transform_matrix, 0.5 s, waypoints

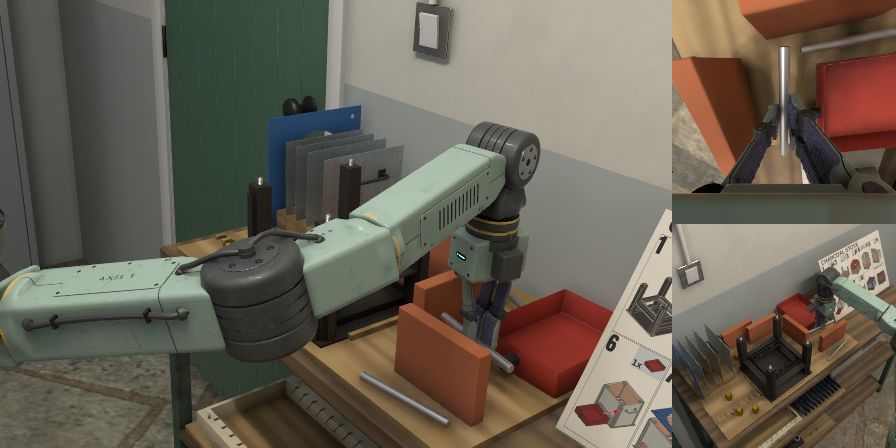R 781 -273 82, 0 2 -100, 98 -20 0, 11. Base. Camera 60 -813 600, 61 69 -39, 76 -64 4
matrix: 0.195 0.981 0.002 0.781 0.981 -0.195 0.017 -0.273 0.017 -0.002 -1.000 0.082; gripper: 0.011
base: 0.000 0.000 0.000

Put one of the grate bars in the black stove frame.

matrix: 0.480 0.877 0.003 0.778 0.865 -0.473 0.168 -0.248 0.148 -0.078 -0.986 0.153; gripper: 0.000
